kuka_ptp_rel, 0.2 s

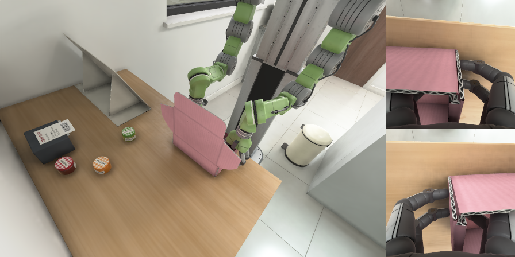R joints -9 -4 25 85 141 122 60, 495 -120 8, 13 7 -99, 3 100 7, 9, tips 18 -9 129, 18 17 129, -18 14 129, -18 -8 128. L joints -12 -3 29 78 140 120 60, 502 103 3, 11 -3 -99, 3 100 -3, 21, tips 19 19 130, 18 -18 130, -18 -19 131, -18 19 130. Torso joints 733. Base. Camera 981 202 619, -59 -37 -72, -63 77 11

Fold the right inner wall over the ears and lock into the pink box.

R: PTP_REL {A1 2.69, A2 -0.26, A3 -0.51, A4 0.61, A5 5.11, A6 -0.86, A7 -1.58}
R: GRIP(8.4)
L: PTP_REL {A1 -0.95, A2 -1.12, A3 3.94, A4 1.19, A5 -5.07, A6 6.23, A7 -3.62}
L: GRIP(27.0)
L: SET_thumb({thumb_x 0.0, thumb_y 2.0, thumb_z -0.2})
L: SET_index({index_x 0.0, index_y -1.9, index_z -0.1})
L: SET_middle({middle_x 0.0, middle_y -2.1, middle_z -1.0})
L: SET_ring({ring_x 0.0, ring_y 2.8, ring_z 0.3})
